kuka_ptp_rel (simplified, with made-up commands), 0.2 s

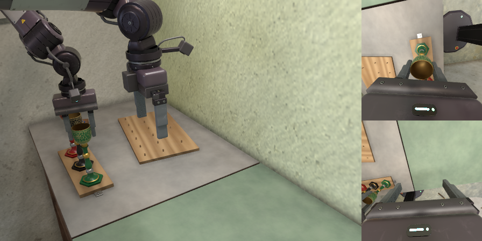R joints 147 27 -144 87 -75 49 132, 527 -264 1111, 0 0 -100, 0 -100 0, 110. L joints 143 7 -131 112 -41 37 -87, 414 20 990, 0 0 -100, -98 17 0, 51. Torso joints 687. Base. Camera 320 -886 1406, 37 83 -42, 90 -43 -6

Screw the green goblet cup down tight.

L: PTP_REL {A1 0.07, A2 -0.06, A3 -0.13, A4 -0.03, A5 0.05, A6 0.13, A7 -0.38}
L: GRIP(71.1)
